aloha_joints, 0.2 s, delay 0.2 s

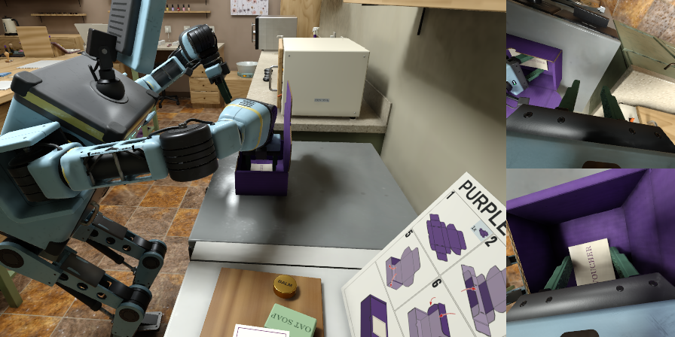R joints 138 12 -100 81 -70 66 -21, 558 53 19, 2 34 -94, 100 -5 0, 69. L joints 155 57 -82 124 102 -100 69, 443 247 186, 38 0 -93, -1 100 -1, 40. Torso joints 280. Base. Camera 531 -835 491, 0 88 -48, 100 0 0
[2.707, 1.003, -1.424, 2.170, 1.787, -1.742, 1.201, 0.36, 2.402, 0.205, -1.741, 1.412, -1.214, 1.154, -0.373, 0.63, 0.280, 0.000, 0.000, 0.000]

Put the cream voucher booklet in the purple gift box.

[2.707, 1.003, -1.424, 2.171, 1.788, -1.742, 1.201, 0.36, 2.410, 0.204, -1.732, 1.409, -1.207, 1.166, -0.379, 0.73, 0.280, 0.000, 0.000, 0.000]
